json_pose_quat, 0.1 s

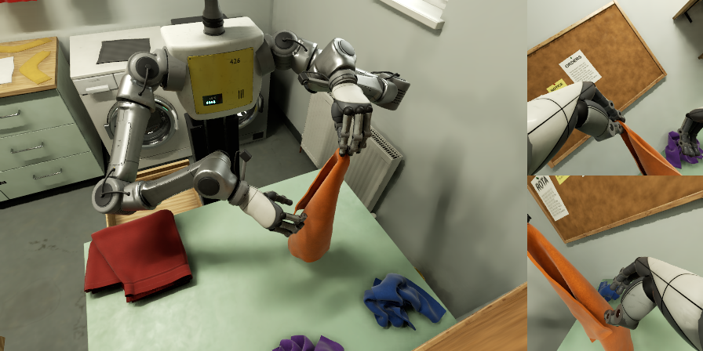R 629 25 1127, -7 82 -57, 100 8 0, 40, tips 14 22 134, 25 78 135, 7 79 136, -11 79 131. L 629 129 1312, 56 -15 -82, -79 21 -58, 0, tips 17 -41 135, 27 -55 136, 7 -54 136, -11 -51 132. Base. Camera 978 -244 1748, -59 29 -75, 39 92 5
{"right": {"position": [0.629, 0.025, 1.127], "rotation": [0.340, -0.600, -0.653, -0.313], "gripper": 0.040, "thumb": [0.014, 0.022, 0.134], "index": [0.025, 0.078, 0.135], "middle": [0.007, 0.079, 0.136], "ring": [-0.011, 0.079, 0.131]}, "left": {"position": [0.629, 0.129, 1.312], "rotation": [0.182, -0.580, 0.757, -0.241], "gripper": 0.000, "thumb": [0.017, -0.041, 0.135], "index": [0.027, -0.055, 0.136], "middle": [0.007, -0.054, 0.136], "ring": [-0.011, -0.051, 0.132]}, "base": [0.000, 0.000, 0.000]}

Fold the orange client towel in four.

{"right": {"position": [0.628, 0.021, 1.127], "index": [0.025, 0.079, 0.135], "ring": [-0.011, 0.079, 0.132]}, "left": {"thumb": [0.023, -0.086, 0.110], "index": [0.018, -0.029, 0.122], "middle": [0.005, -0.040, 0.128]}}
